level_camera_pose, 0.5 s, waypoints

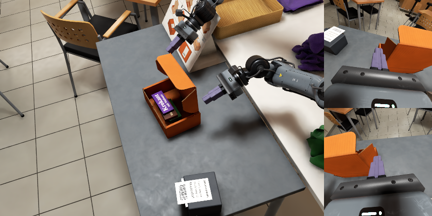R -64 856 971, -74 52 -43, -48 4 88, 0. L 64 860 692, -87 40 -30, -35 -3 94, 0. Base. Camera 1052, -9 79 61, 99 11 0
R484714493426552457452504588000 L516715423413540470465497594000 B500500500

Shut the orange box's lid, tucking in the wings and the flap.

R485716483 L510716429
